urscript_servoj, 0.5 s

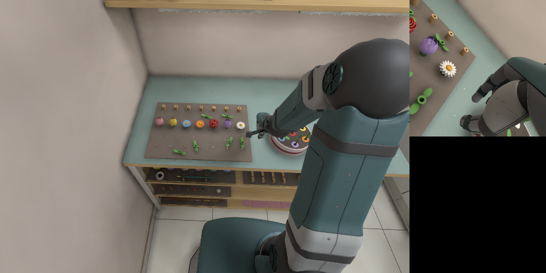R joints -1 25 132 -16 -5, 534 24 108, 5 -6 -100, 99 10 4, 14, tips 15 26 124, 15 67 126, 6 44 74. Torso joints 629. Camera 11 183 790, 56 8 -82, 14 -99 0
servoj([-0.0260, 0.4431, 2.2955, -0.2877, -0.0935])
rq_move(217)
set_thumb([0.015, 0.026, 0.124])
set_index([0.015, 0.067, 0.126])
set_middle([0.006, 0.044, 0.074])
set_torso([0.629])

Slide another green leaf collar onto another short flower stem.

servoj([-0.1754, 0.5164, 2.2845, -0.3619, -0.3022])
